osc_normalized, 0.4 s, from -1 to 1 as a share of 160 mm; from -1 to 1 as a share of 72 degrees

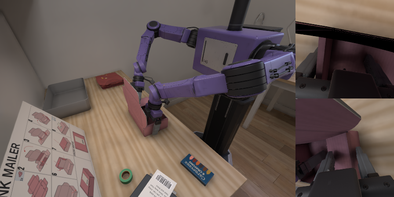R 537 -139 70, 33 42 -84, 7 -91 -42, 50. L 521 33 17, 21 1 -98, 8 -100 1, 94. Base. Camera 708 510 550, -29 -77 -57, -92 38 -5

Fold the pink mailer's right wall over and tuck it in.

[0.009, 0.009, -0.151, -0.233, -0.210, -0.035, 0.05, 0.000, 0.000, 0.000, 0.000, 0.000, 0.000, -1.00, 0.000, 0.000, 0.000]
